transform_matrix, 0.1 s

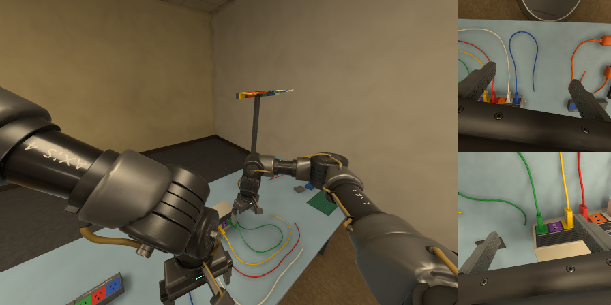R 571 -323 175, 14 3 -99, -21 98 0, 110. L 311 -56 330, 0 0 -100, 0 100 0, 110. Base. Head -25 26. Camera 133 -40 752, 81 -38 -44, -43 -90 0
right matrix: -0.968 -0.210 0.137 0.571 -0.209 0.978 0.025 -0.323 -0.139 -0.004 -0.990 0.175; gripper: 0.110
left matrix: -1.000 -0.001 -0.001 0.311 -0.001 1.000 0.001 -0.056 0.001 0.001 -1.000 0.330; gripper: 0.110
base: 0.000 0.000 0.000
head: -0.443 0.453

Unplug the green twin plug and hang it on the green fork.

right matrix: -0.968 -0.210 0.140 0.581 -0.207 0.978 0.033 -0.320 -0.144 0.003 -0.990 0.165; gripper: 0.070
left matrix: -1.000 -0.001 0.000 0.311 -0.001 1.000 0.001 -0.056 0.000 0.001 -1.000 0.330
head: -0.444 0.456
